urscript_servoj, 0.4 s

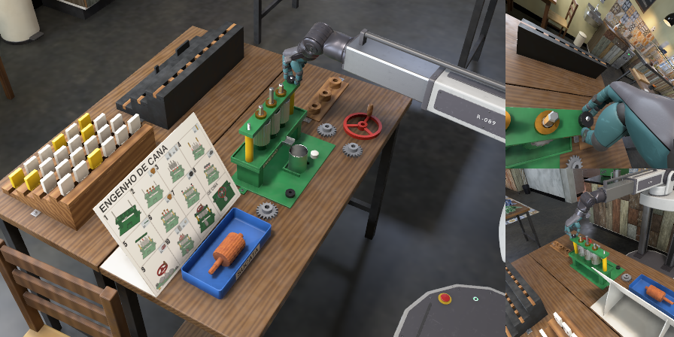R joints 8 91 216 -19 -58 33, 839 -151 238, 0 0 -100, 81 -59 0, 25, tips 9 27 121, 26 65 123, 7 68 123, -8 28 64, -18 31 57. Torso joints 707. Base. Camera 214 1209 1324, 35 -62 -70, -87 -49 0
servoj([0.1403, 1.5853, 0.216, -0.3394, -1.0202, 0.5801])
rq_move(186)
set_thumb([0.009, 0.027, 0.121])
set_index([0.026, 0.065, 0.123])
set_middle([0.007, 0.068, 0.123])
set_ring([-0.008, 0.028, 0.064])
set_little([-0.018, 0.031, 0.057])
set_torso([0.707])
set_base([0.000, 0.000, 0.0000])

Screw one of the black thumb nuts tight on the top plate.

servoj([0.1213, 1.6460, 0.203, -0.3083, -1.0675, 0.5219])
rq_move(147)
set_thumb([0.014, 0.020, 0.122])
set_index([0.024, 0.074, 0.123])
set_middle([0.007, 0.075, 0.123])
set_ring([-0.008, 0.029, 0.070])
set_little([-0.018, 0.032, 0.068])
set_base([0.000, 0.000, 0.0006])
